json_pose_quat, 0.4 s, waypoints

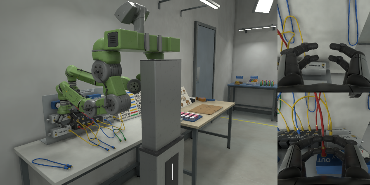R 615 83 267, 5 0 -100, 2 100 0, 0, tips 18 -9 132, 18 6 131, -18 10 130, -18 -12 130. L 480 218 170, 0 0 -100, 0 100 0, 26, tips 18 21 131, 18 -21 131, -18 -21 131, -18 21 131. Base. Camera -642 818 578, 64 -76 -16, -77 -64 -2
{"right": {"position": [0.615, 0.083, 0.267], "rotation": [0.027, 0.011, 1.000, 0.000], "gripper": 0.000, "thumb": [0.018, -0.009, 0.132], "index": [0.018, 0.006, 0.131], "middle": [-0.018, 0.010, 0.130], "ring": [-0.018, -0.012, 0.130]}, "left": {"position": [0.480, 0.218, 0.170], "rotation": [0.002, -0.001, 1.000, -0.001], "gripper": 0.026, "thumb": [0.018, 0.021, 0.131], "index": [0.018, -0.021, 0.131], "middle": [-0.018, -0.021, 0.131], "ring": [-0.018, 0.021, 0.131]}, "base": [0.000, 0.000, 0.000]}

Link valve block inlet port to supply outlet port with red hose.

{"right": {"position": [0.614, 0.083, 0.267], "rotation": [0.028, 0.012, 1.000, 0.000], "gripper": 0.015, "thumb": [0.018, -0.016, 0.130], "index": [0.018, 0.017, 0.130], "middle": [-0.018, 0.016, 0.130], "ring": [-0.018, -0.016, 0.130]}, "left": {"position": [0.481, 0.218, 0.170], "rotation": [0.001, -0.001, 1.000, -0.001], "index": [0.018, -0.021, 0.130]}}
